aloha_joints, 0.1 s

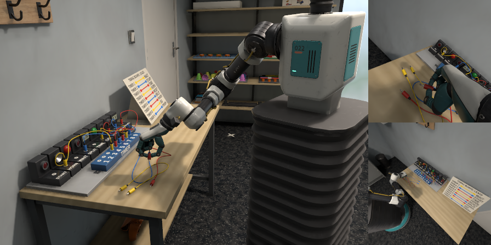R joints -27 46 119 -2 -63 80, 356 -440 810, 15 -1 -99, 71 -69 12, 1, tips 18 35 106, 19 56 108, 7 45 62, -10 42 56, -22 42 51. Torso joints 336. Base. Camera 966 359 1307, -67 -66 -34, -70 72 -3
[-0.466, 0.808, 2.084, -0.041, -1.108, 1.389, 0.01, 0.018, 0.035, 0.106, 0.019, 0.056, 0.108, 0.007, 0.045, 0.062, -0.010, 0.042, 0.056, -0.022, 0.042, 0.051, 0.336, 0.000, 0.000, 0.000]

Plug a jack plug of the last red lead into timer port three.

[-0.444, 0.891, 2.060, -0.018, -1.156, 1.286, 0.00, 0.019, 0.044, 0.102, 0.021, 0.048, 0.103, 0.007, 0.046, 0.062, -0.010, 0.042, 0.056, -0.021, 0.042, 0.051, 0.336, 0.000, 0.000, 0.001]
